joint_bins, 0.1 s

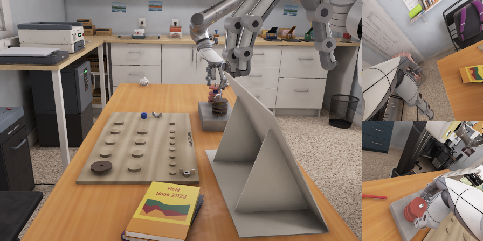R joints 65 106 -96 94 143 -77 -123, 346 -611 130, 0 0 -100, -26 97 0, 61, tips 12 12 134, 26 89 135, 7 90 135, -11 44 70. L joints 62 65 -31 120 65 -98 57, 638 283 388, 0 0 -100, -100 0 0, 104, tips 9 10 133, 25 -112 135, 6 -113 135, -11 -113 131. Torso joints 653. Base. Camera 864 626 453, -27 -90 -34, -96 28 2

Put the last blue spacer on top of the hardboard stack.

131 131 132 128 129 122 135 151 128 128 128 128 128 128 128 128 128 128 128 128 128 128 128 128 128 128 128 255 128 128 128 128 128 128 128 128 128 128 128 128 128 128 128 128
